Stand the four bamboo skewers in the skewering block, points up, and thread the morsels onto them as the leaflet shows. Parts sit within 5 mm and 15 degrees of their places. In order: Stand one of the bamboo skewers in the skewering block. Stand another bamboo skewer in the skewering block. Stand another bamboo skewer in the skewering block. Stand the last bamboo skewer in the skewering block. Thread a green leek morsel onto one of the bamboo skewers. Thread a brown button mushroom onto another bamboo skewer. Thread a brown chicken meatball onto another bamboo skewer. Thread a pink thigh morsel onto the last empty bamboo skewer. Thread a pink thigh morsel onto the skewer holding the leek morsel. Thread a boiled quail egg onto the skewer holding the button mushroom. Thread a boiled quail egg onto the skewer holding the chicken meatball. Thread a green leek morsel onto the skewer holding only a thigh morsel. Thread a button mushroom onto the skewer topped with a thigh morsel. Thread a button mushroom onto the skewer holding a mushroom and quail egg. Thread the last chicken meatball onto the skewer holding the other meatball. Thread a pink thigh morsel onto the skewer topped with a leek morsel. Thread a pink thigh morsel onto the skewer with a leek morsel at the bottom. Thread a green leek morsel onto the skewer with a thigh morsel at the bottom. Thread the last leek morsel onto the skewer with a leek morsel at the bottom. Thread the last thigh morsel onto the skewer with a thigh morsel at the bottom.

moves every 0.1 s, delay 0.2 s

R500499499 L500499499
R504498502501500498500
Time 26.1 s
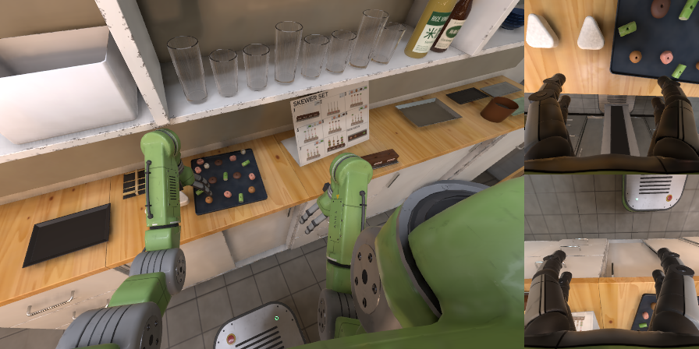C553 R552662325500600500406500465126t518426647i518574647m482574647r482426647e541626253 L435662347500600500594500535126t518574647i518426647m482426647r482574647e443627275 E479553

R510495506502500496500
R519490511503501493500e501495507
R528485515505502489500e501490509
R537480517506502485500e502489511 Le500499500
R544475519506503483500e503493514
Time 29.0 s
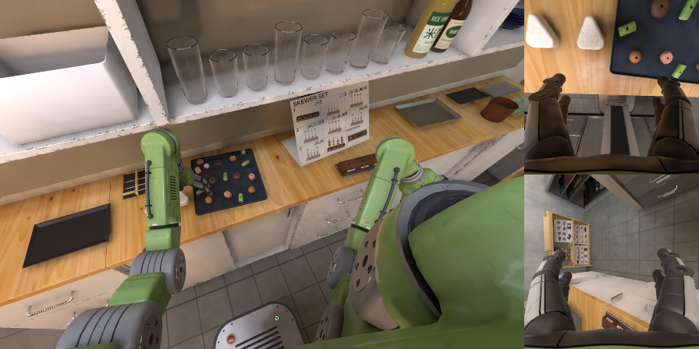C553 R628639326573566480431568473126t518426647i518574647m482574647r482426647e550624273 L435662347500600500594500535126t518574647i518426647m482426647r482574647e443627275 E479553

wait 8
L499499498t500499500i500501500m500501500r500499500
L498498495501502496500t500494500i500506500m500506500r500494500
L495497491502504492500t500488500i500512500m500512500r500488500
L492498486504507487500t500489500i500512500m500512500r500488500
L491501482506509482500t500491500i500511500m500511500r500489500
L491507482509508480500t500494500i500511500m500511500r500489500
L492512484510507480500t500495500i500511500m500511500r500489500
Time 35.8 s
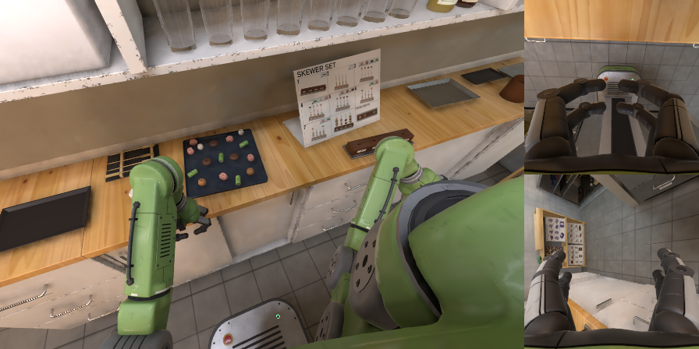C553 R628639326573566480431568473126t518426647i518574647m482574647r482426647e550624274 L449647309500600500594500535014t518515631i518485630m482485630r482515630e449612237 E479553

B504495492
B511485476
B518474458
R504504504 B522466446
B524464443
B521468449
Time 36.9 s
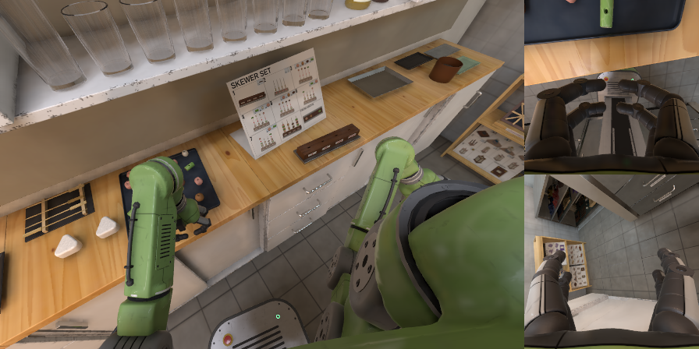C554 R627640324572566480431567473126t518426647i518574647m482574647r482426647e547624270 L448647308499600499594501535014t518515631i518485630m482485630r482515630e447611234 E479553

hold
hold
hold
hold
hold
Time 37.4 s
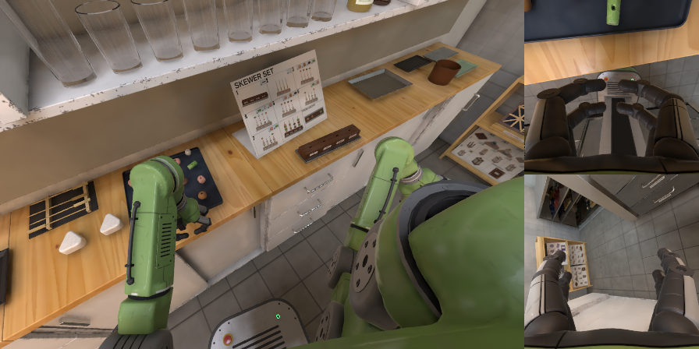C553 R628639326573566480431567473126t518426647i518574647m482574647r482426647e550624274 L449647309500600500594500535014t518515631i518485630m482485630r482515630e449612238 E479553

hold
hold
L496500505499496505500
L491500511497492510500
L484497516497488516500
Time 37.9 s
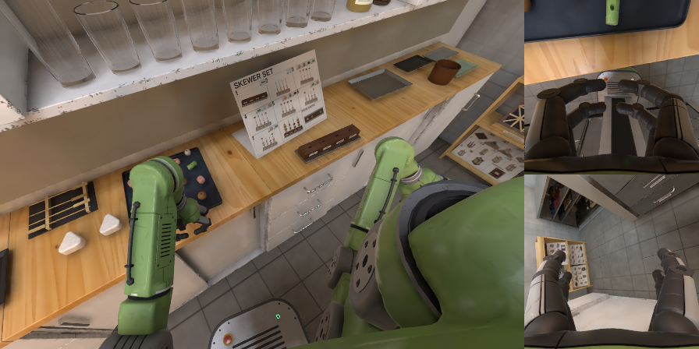C553 R628639326573566480431568473126t518426647i518574647m482574647r482426647e550624274 L449647310500600500594500535014t518515631i518485630m482485630r482515630e449612238 E479553

L478494518498484520500
L472490513501479525500
L468487507504475527500
L465486498508473527500
L463487491511473526500
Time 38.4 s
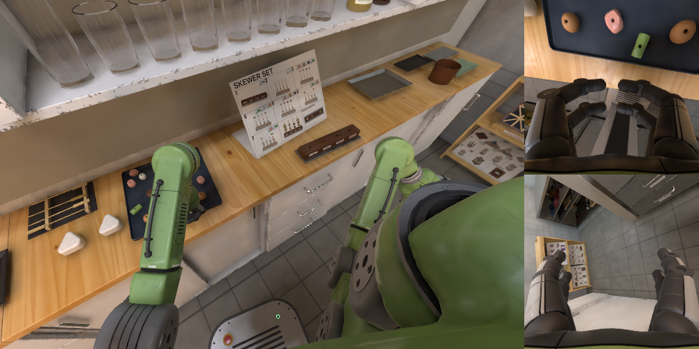C553 R628639326573566480431567473126t518426647i518574647m482574647r482426647e550624273 L438645317471595492578528556014t518515631i518485630m482485630r482515630e451607248 E479553

L462486486514472524500
L462485484516471521500
L463485483518470518500
L463484482519469517500
L463483482520469515500
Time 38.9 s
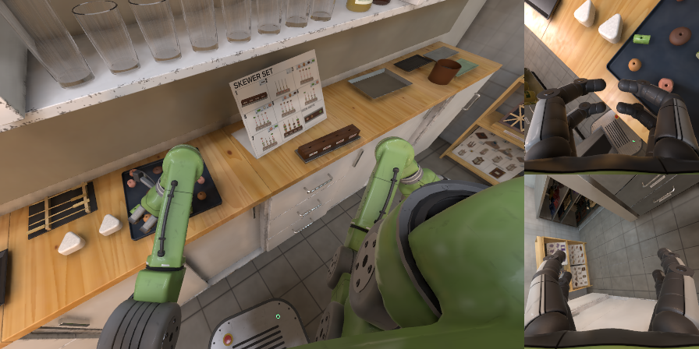C553 R628639326573566480431567473126t518426647i518574647m482574647r482426647e550624274 L419637313439578486525535590014t518515631i518485630m482485630r482515630e451608247 E479553

L462484482520469514500
L462485483521470512500
L462486484522470511500
L462488484523470510500
L463490485523470509500
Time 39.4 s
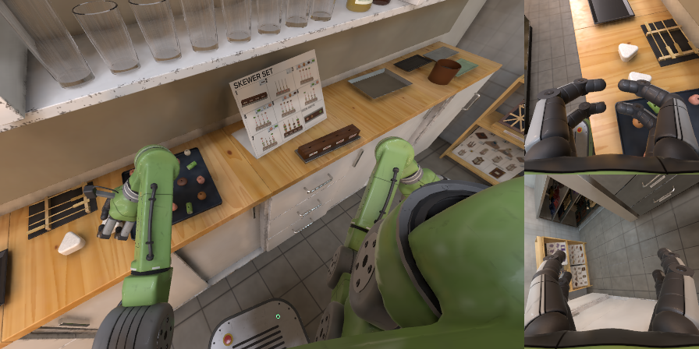C553 R628639326573566480431567473126t518426647i518574647m482574647r482426647e550624274 L399629304431568476466500594014t518515631i518485630m482485630r482515630e447611247 E479553

L464492486523470509500e487498507
L464494487523470508500e486495506
L464498489524470508500e485496507
L464501491524471508500e483498507
L465504495524471507500e482498507
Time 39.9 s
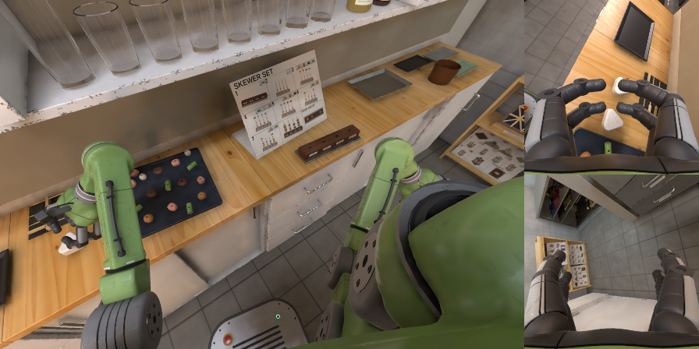C553 R628640326573566480431567473126t518426647i518574647m482574647r482426647e550625273 L380625297436570467427459554014t518515631i518485630m482485630r482515630e441612250 E479553

L466506498524471507500
L467508500524470507500
L468509503524470506500
L470511506522469505500
L472512508521468504500e475497516
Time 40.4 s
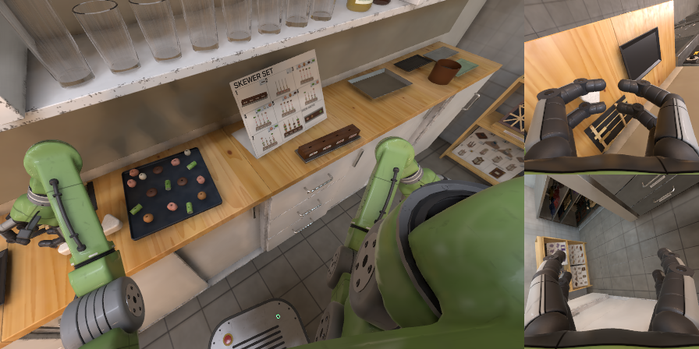C553 R628639326573566480431568473126t518426647i518574647m482574647r482426647e550624274 L362627295446577466422439488014t518515631i518485630m482485630r482515630e431611256 E479553

L475512512520467503500e475490514
L477513515520467502500
L479513518520467501500
L481513520521467499500
L482511521521467497500
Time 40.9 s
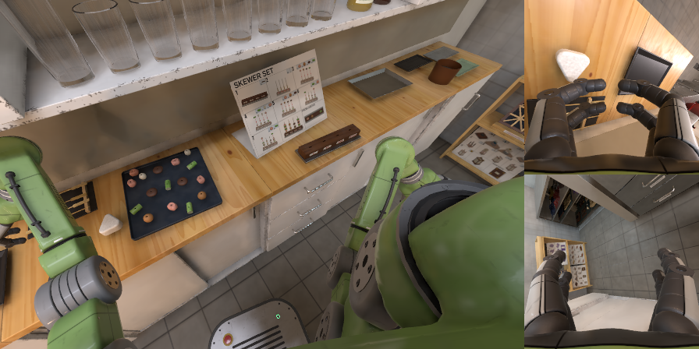C553 R628639326573566480431568473126t518426647i518574647m482574647r482426647e550624274 L348633301460586468452451427014t518515631i518485630m482485630r482515630e417609265 E479553

L484509521520468496500
L487507521519467495500
L490504520518467493500
L492501518517470492500
L494500516514473492500
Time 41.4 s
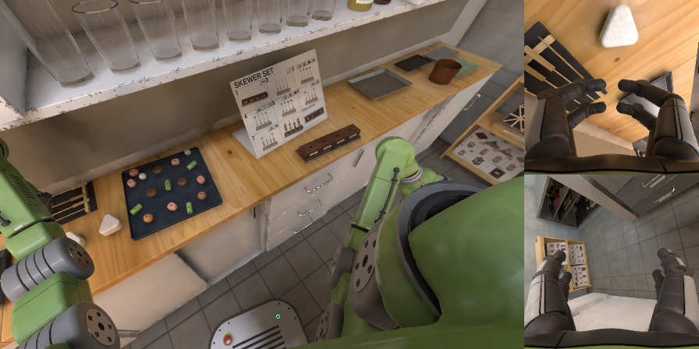C553 R628639326573566480431568473126t518426647i518574647m482574647r482426647e550624273 L339640312482596481505482402014t518515631i518485630m482485630r482515630e402605271 E479553

L497502512511479494500
L499504509508484495500
L501507505505491497500
L501506501503496499500
L502505499
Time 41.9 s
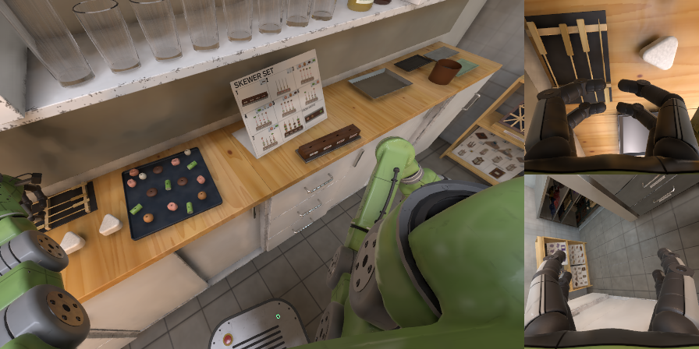C553 R628639326573566480431568473126t518426647i518574647m482574647r482426647e550624273 L337642320499600497547498412014t518515631i518485630m482485630r482515630e393599272 E479553

hold
hold
hold
hold
hold
L501498499
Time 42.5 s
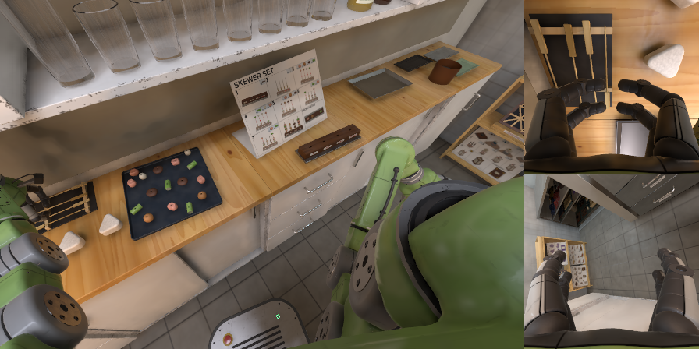C553 R628639326573566480431568473126t518426647i518574647m482574647r482426647e550624273 L337644321500600500550500414014t518515631i518485630m482485630r482515630e393600271 E479553

L502498499
hold
hold
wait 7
L497507499
L492516498500499500500
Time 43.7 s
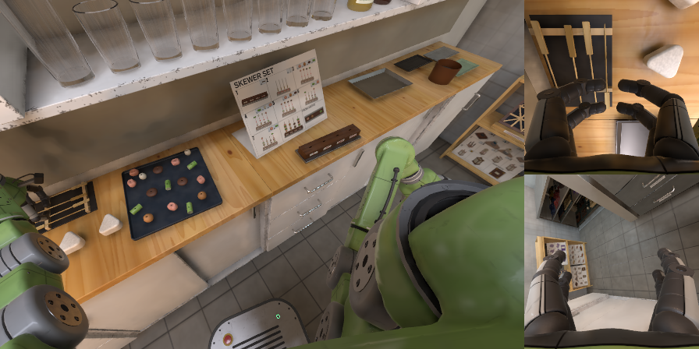C553 R628639326573566480431568473126t518426647i518574647m482574647r482426647e550624273 L337644321500600500550500414014t518515631i518485630m482485630r482515630e393601272 E479553

L487525497500498501500
L485529497500498501500
L489527497500499501500
L494521498
L498514499
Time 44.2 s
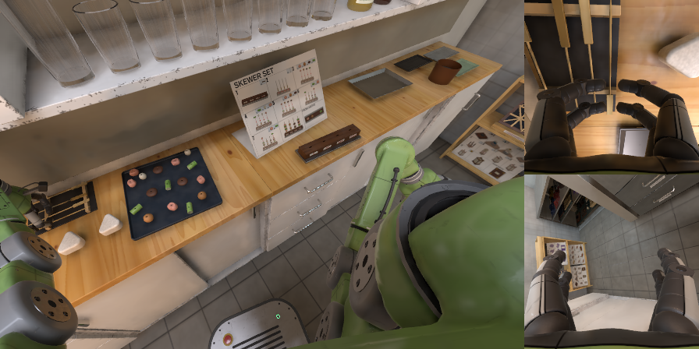C553 R628639326573566480431568473126t518426647i518574647m482574647r482426647e550624273 L331655320500600499552499415014t518515631i518485630m482485630r482515630e391599271 E479553

L500507499
L501502499
hold
hold
Lt500496500i500503500m500503500r500498500
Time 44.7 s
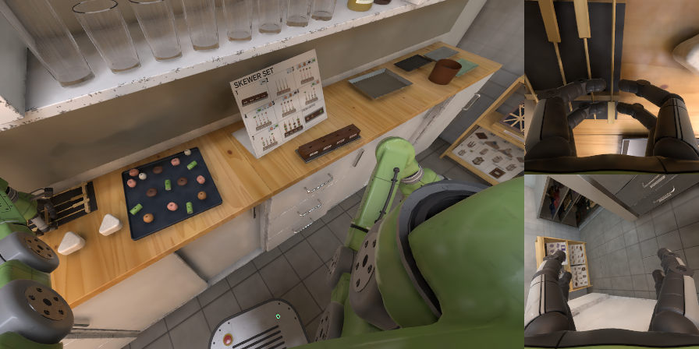C553 R628639326573566480431568473126t518426647i518574647m482574647r482426647e550624273 L330660320499600499552500415014t518515631i518485630m482485630r482515630e390598271 E479553

Lt500494500i500505500m500505500r500495500
hold
Lt500496500i500505500m500505500r500495500
Lt500497500i500505500m500505500r500495500
Lt500497500i500505500m500500499r500500499
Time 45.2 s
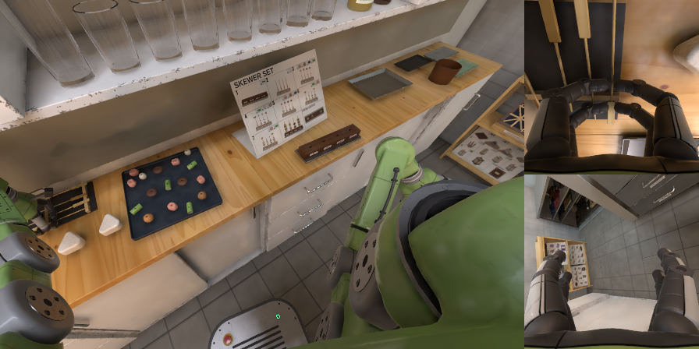C553 R628639326573566480431568473126t518426647i518574647m482574647r482426647e550624273 L330660320499600499552500415005t518510631i518489630m482489631r482512631e391598271 E479553

Lt500496500i500505500m500500499r500500499
Lt500500499i500502499m500504498r500496498
Lt500497497i500506496m500509496r500491496
Lt500494495i500511492m500514493r500486493
Lt500493495i500512492m500515491r500484491
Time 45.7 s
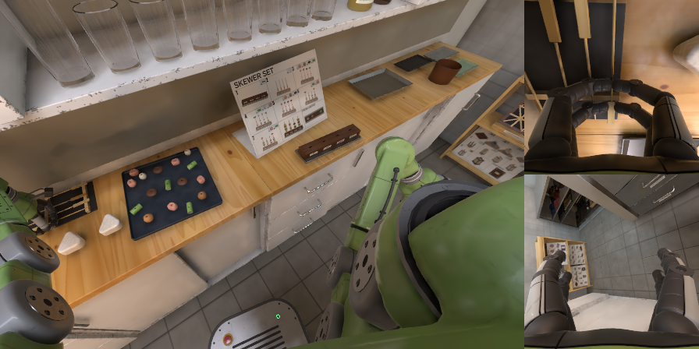C553 R628639326573566480431568473126t518426647i518574647m482574647r482426647e550624273 L330660320499600499552500415000t518507631i518493631m482489631r482511631e391598271 E479553

hold
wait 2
L502487499498501500500
L504476500496504501500
L512470504492511503500
L524473507486517505500
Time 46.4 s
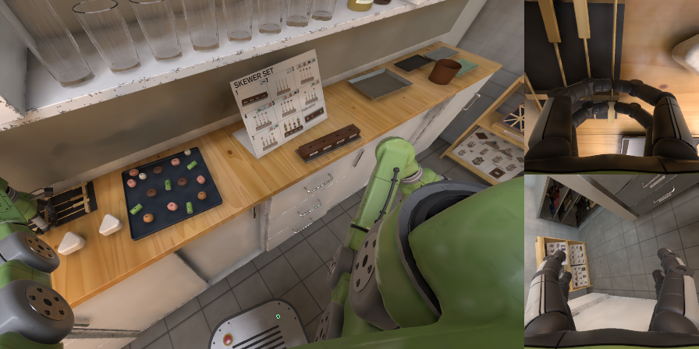C553 R628639326573566480431568473126t518426647i518574647m482574647r482426647e550624273 L330659320499600498552499415000t518507630i518494631m482489631r482511631e391598271 E479553

L534474512481523507500
L542477515477527508500
L546480517474530509500
L548484517473530510500
L550488515473530511500
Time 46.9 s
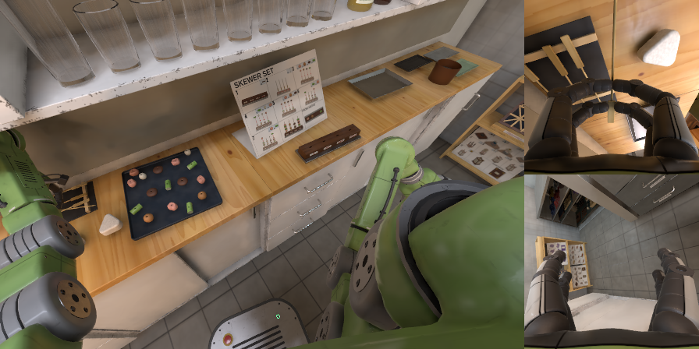C553 R628638326573566480431568473126t518426647i518574647m482574647r482426647e550624273 L342645324485596476523480405000t518507630i518494631m482489631r482511632e401598281 E479553

L550490514474529511500
L550492514473529511500
L550493515473529511500r500484490
L551495517472529511500
L552496518472528511500
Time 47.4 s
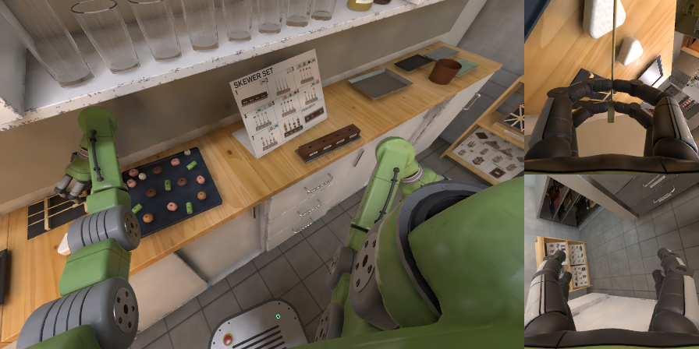C553 R628639325573566480431568473126t518426647i518574647m482574647r482426647e550624273 L366638332448572454483439423000t518507630i518494631m482489631r482511632e425603288 E479553

L553497518472528512500e543508497
L553496517473528512500
L553496516473527512500
L553497516472526512500
L553496517471526512500t500494496r500483489
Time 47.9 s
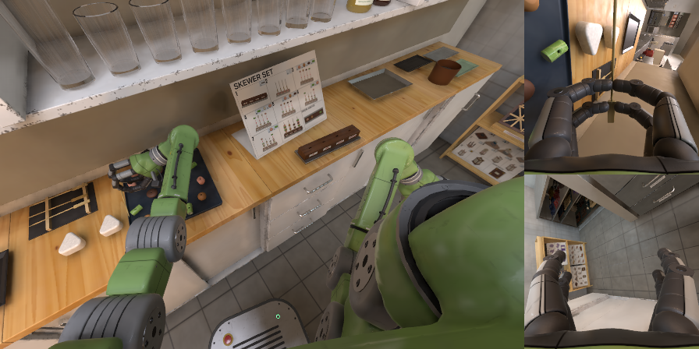C553 R628640325573566480431567473126t518426647i518574647m482574647r482426647e550625273 L392636342414536464472408475000t518507630i518494631m482489631r482511632e448610287 E479553

L554496517471526512500
L554496517471525513500
L555495518471524513500
L555495519471523513500
L556495519471523514500
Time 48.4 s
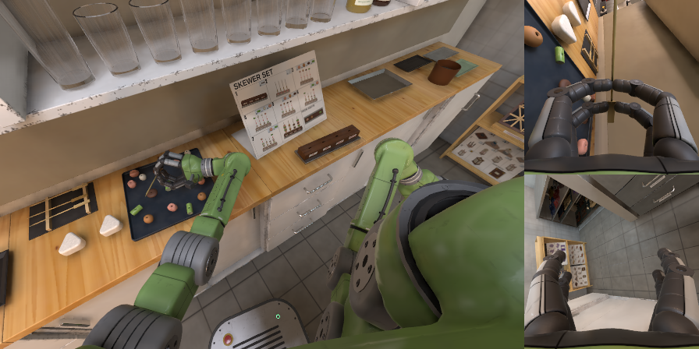C553 R628640325573566480431567473126t518426647i518574647m482574647r482426647e549625273 L420633352400505498495406534000t518507630i518494631m482489631r482511632e464616280 E479553

L556496519471523515500
L555495519471523515500
L555495520470522515500
L554495520470521515500
L551496519472520515500
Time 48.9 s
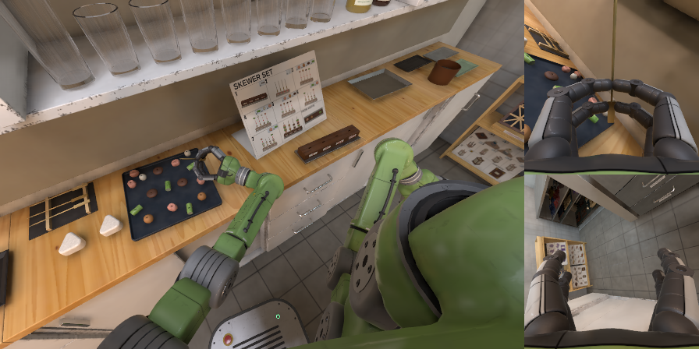C553 R628640326573566480431567473126t518426647i518574647m482574647r482426647e549625273 L450631364409490541538440570000t518507630i518494631m482489631r482511632e473620271 E479553

L545497517475518513500
L535497514480514511500
L525497510485511508500
L516498507490507505500
L509498504494504503500
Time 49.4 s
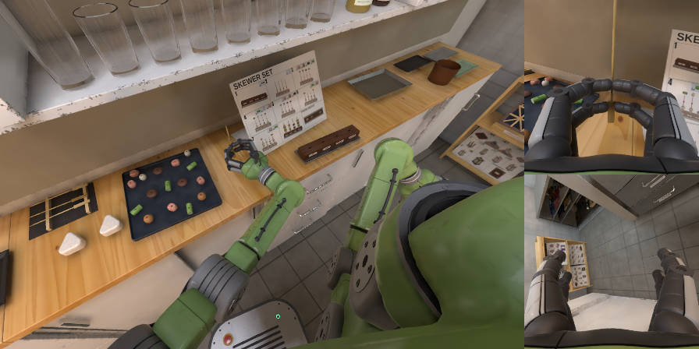C553 R627640326573566480431567473126t518426647i518574647m482574647r482426647e549625273 L476629375429496570570489570000t518507630i518494631m482489631r482511632e478618267 E479553

Lt500494497r500483488
hold
L499499499500501500500
hold
hold
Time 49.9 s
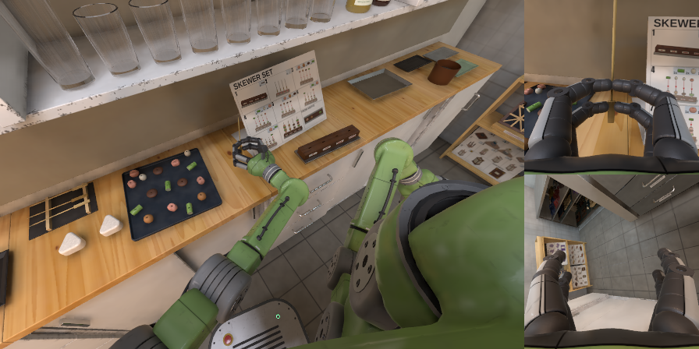C553 R627640326573566480431567473126t518426647i518574647m482574647r482426647e549625273 L481629377434500575575500566000t518507630i518494631m482489631r482511631e479617267 E479553

hold
hold
L498499498
hold
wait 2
L499500499
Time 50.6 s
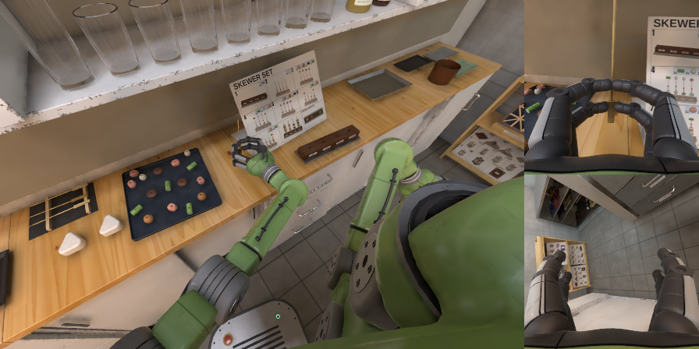C553 R627640326573566480431567473126t518426647i518574647m482574647r482426647e549625273 L481629377435500576576500565000t518507630i518494631m482489631r482511631e479618266 E479553

B501496498
B503488496
B506479493
Lt500495497i500511492m500516490r500482487 B508472490
B509464487
B511457485
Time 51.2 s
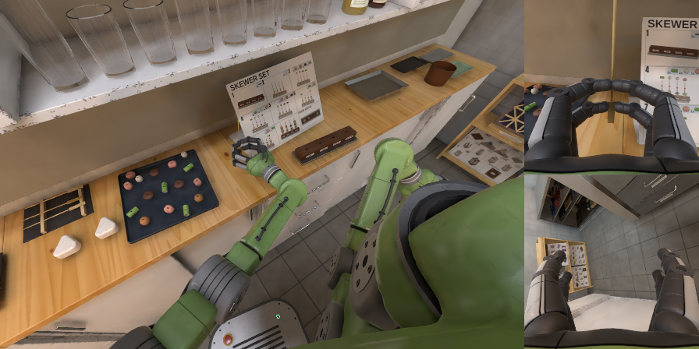C553 R628639326573566480432568473126t518426647i518574647m482574647r482426647e551625275 L481629378435500576576500565000t518507630i518494631m482489631r482511631e480618268 E479553

B512451484
B513447482
B514444480
B515442479
B515441479
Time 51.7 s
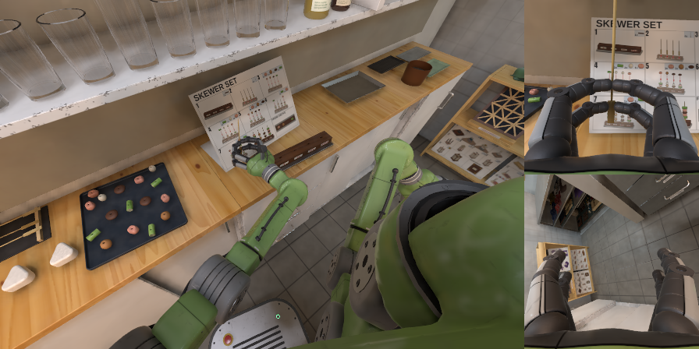C553 R628640326573566480431568473126t518426647i518574647m482574647r482426647e550625273 L481629378435500576576500565000t518507630i518494631m482489631r482511631e479618267 E479553

B515441479
B515442480
B514445481
B513449482
B512454484
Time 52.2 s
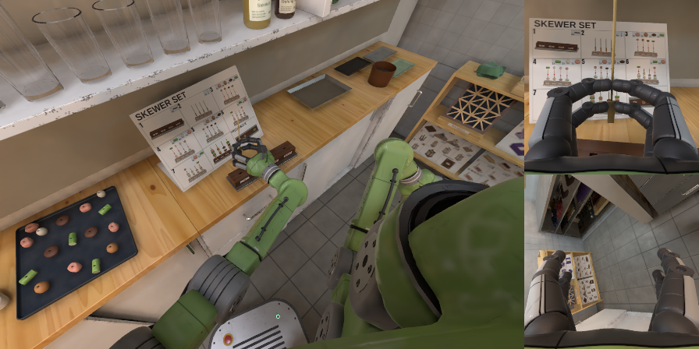C553 R627640325573566480431567473126t518426647i518574647m482574647r482426647e549625273 L481629377435500576576501565000t518507630i518494631m482489631r482511631e478618266 E479553

B510460486
B508467489
B507475491
B505483494
B502492497
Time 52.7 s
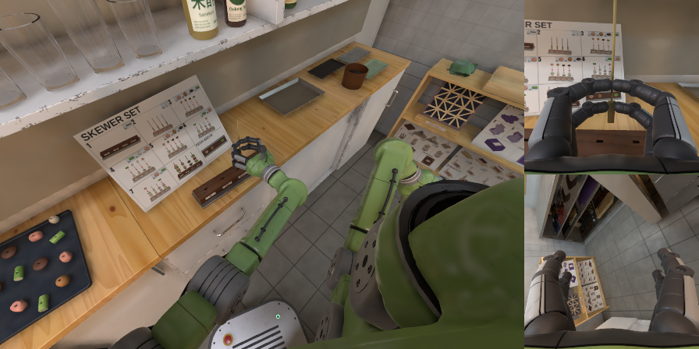C553 R627640325572566480431567473126t518426647i518574647m482574647r482426647e548625272 L480629377435500576576501565000t518507630i518494631m482489631r482511631e477618265 E479553

hold
hold
hold
hold
hold
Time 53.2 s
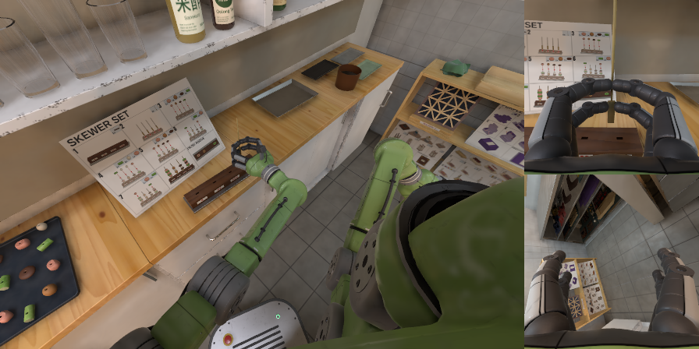C553 R627640325573566480431568473126t518426647i518574647m482574647r482426647e549625273 L480629377435500576576500565000t518507630i518494631m482489631r482511631e478618266 E479553

hold
hold
Lt500496498r500482486
hold
hold
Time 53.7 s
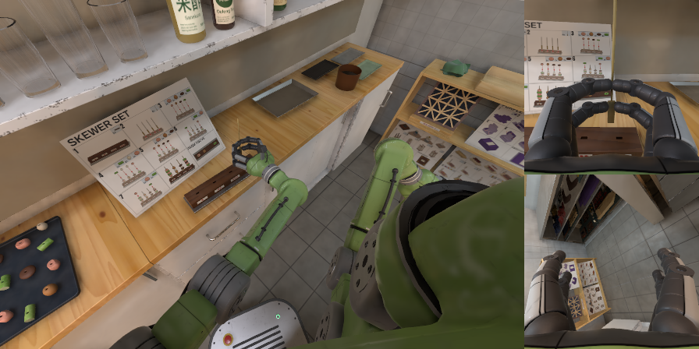C553 R627640326572566480431567473126t518426647i518574647m482574647r482426647e549625273 L481629377435500576576501565000t518507630i518494631m482489631r482511631e478618266 E479553

L504502498
L509506498500501500500
L507510498
L502513498
L500511498
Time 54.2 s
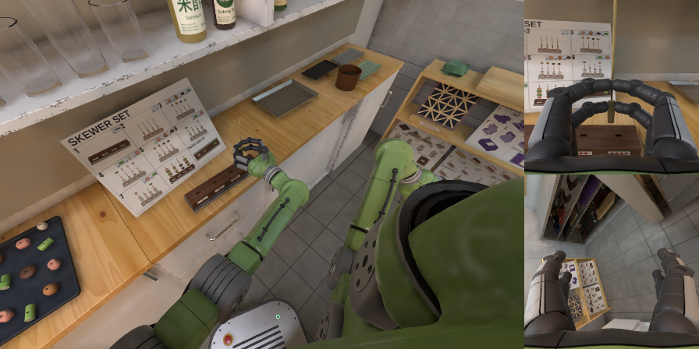C553 R628640326573566480431567473126t518426647i518574647m482574647r482426647e549625273 L482630377435500576576501565000t518507630i518494631m482489631r482511631e480618267 E479553

L499507499
hold
L499501498
hold
hold
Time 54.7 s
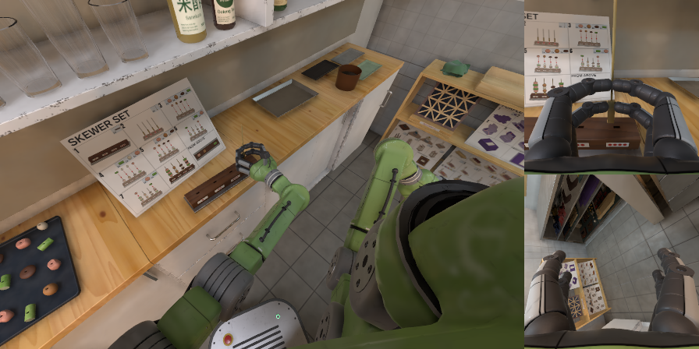C553 R627640326573566480431568473126t518426647i518574647m482574647r482426647e549625273 L483635377436500577577501564000t518507630i518494631m482489631r482511631e480618267 E479553

hold
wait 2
L500500500500500499500
L500501502500499497500
L500501504500498495500
L500500504500498495500
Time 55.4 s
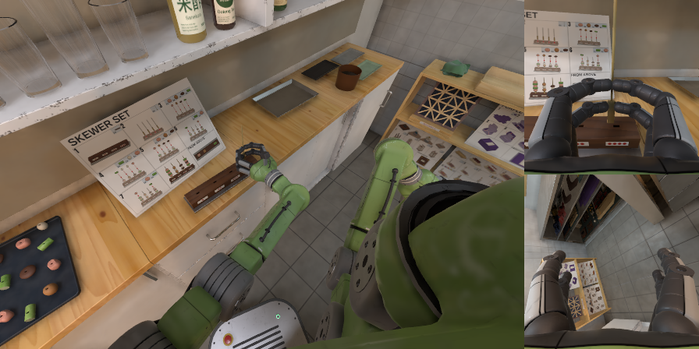C553 R627640326573566480431567473126t518426647i518574647m482574647r482426647e549625273 L483636377436501576576500564000t518507630i518494631m482489631r482511631e480618267 E479553

L499501504500499495500
L499502504500499495500
L499502502501499495500
L499503499502499495500
L498504497503500495500
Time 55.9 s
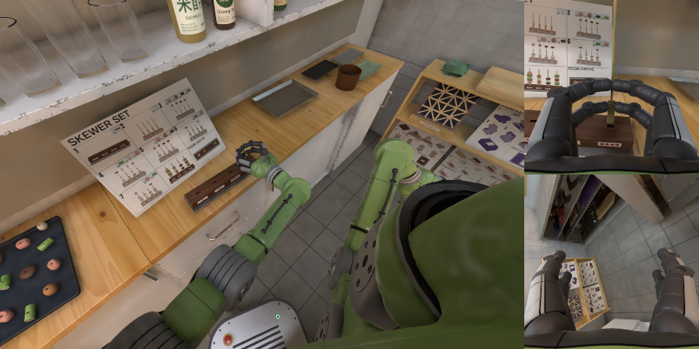C553 R627640326573566480431567473126t518426647i518574647m482574647r482426647e549625273 L483637380434506575574493567000t518507630i518494631m482489631r482511631e482615271 E479553

L498503498
L498503498
L499502499
L499501499
L499501499
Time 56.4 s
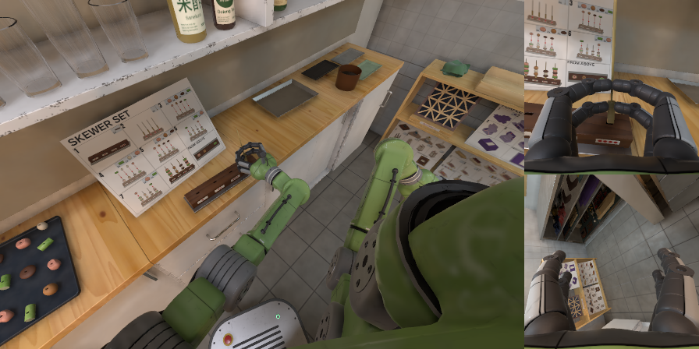C553 R627640326573566480431567473126t518426647i518574647m482574647r482426647e549625273 L483639380434507575574487567000t518507630i518494631m482489631r482511631e482616271 E479553

L499501498
L500499498500500501500
L500499498499500502500
L500500499498500502500
L500501499497500503500
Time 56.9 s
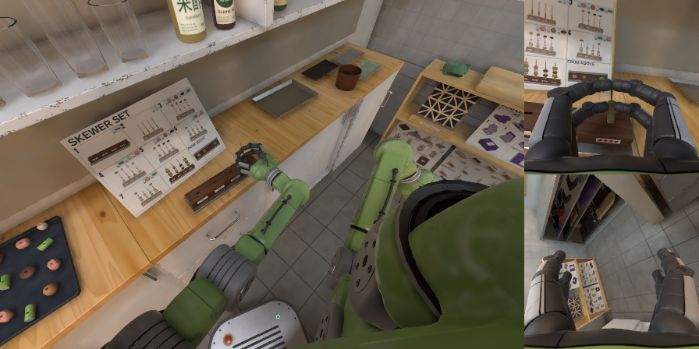C553 R627640326573566480431567473126t518426647i518574647m482574647r482426647e549625273 L483640380434507575574488567000t518507630i518494631m482489631r482511631e482616271 E479553

L501501500496500504500
L502502501496500504500
L502503501497500503500
L502504500498500502500
L501505499
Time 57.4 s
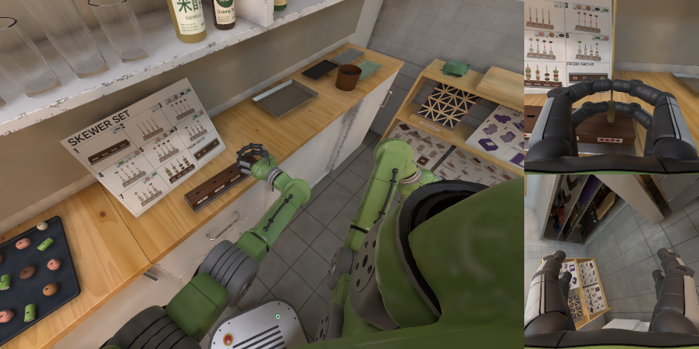C553 R627640326573566480431567473126t518426647i518574647m482574647r482426647e549625273 L483641381433507574574497567000t518507630i518494631m482489631r482511631e483614273 E479553

L500505499
L500505499
L500504499
L500505498
L500505498
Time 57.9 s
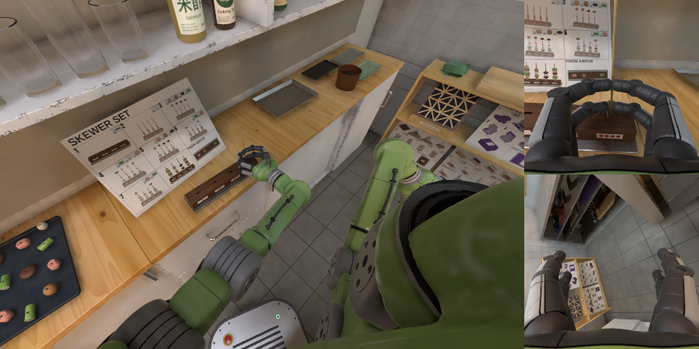C553 R627640326573566480431568473126t518426647i518574647m482574647r482426647e549625273 L484644381433507574574499567000t518507630i518494631m482489631r482511631e485613275 E479553

L500505499
L500504499500500500500t500497499i500510494m500514491r500484488
Lt500499500i500504498m500507497r500493496
Lt500501500i500499500m500499500r500501500
hold
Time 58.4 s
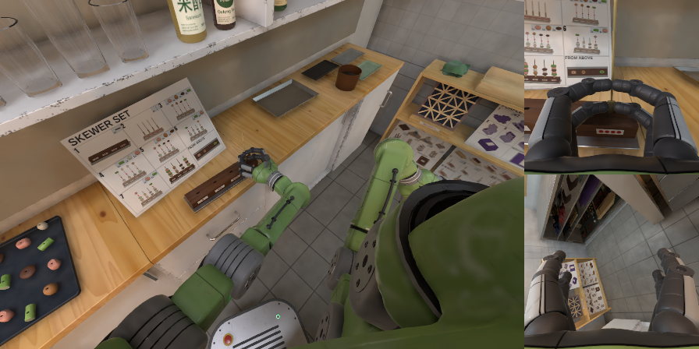C553 R628640326573566480431568473126t518426647i518574647m482574647r482426647e549625273 L484647381433507574574499567000t518507630i518494631m482489631r482511631e486612276 E479553

Lt500502500i500498500m500498500r500502500
Lt500503500i500497500m500497500r500503500
L499499498t500507500i500492500m500495500r500506500
Lt500509500i500490500m500494499r500507500
Lm500496499r500504500
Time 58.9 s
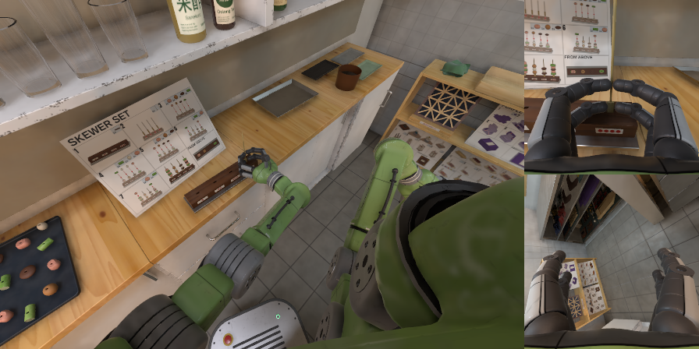C553 R627640326573566480431567473126t518426647i518574647m482574647r482426647e549625273 L484647381433507574574499567002t518510631i518491631m482486632r482513631e486612276 E479553

hold
L499499499
hold
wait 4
L507495490
L513492481500499499500t500497500i500503500m500503500r500497500
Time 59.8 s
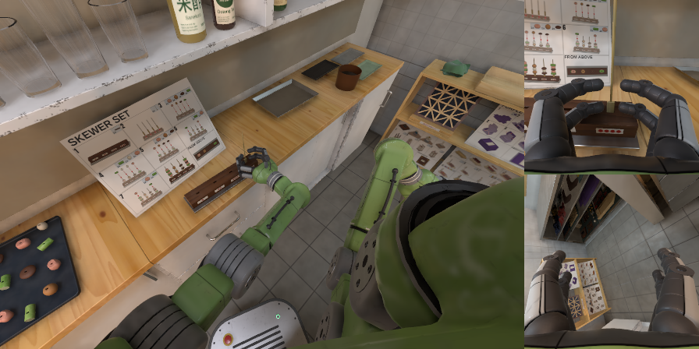C553 R627640326573566480431567473126t518426647i518574647m482574647r482426647e549625273 L484647381433507574574499567020t518518631i518482631m482482631r482518631e486612276 E479553

L504490475499496496500i500503499m500503499r500497499
L488490473499493494500t500494498i500507497m500507497r500493497
L469492473498489490500t500500499i500502499m500501499r500498499
L454493473497486486500t500498499i500505498m500505498r500495498
L444493473496485484500t500502502i500498502m500498502r500502502
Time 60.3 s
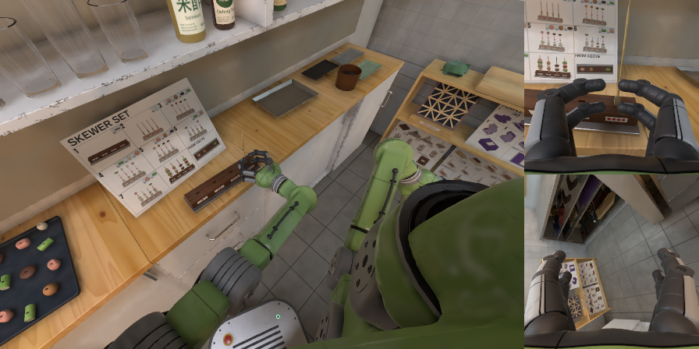C553 R627640326572566480431567473126t518426647i518574647m482574647r482426647e549625273 L485644372430511571571496570013t518515630i518485630m482485630r482515630e483616268 E479553

L440493471496484484500t500501501
L439492469496484484500
L438492468496485484500r500501500
L438493469496485484500
L437493469497485484500
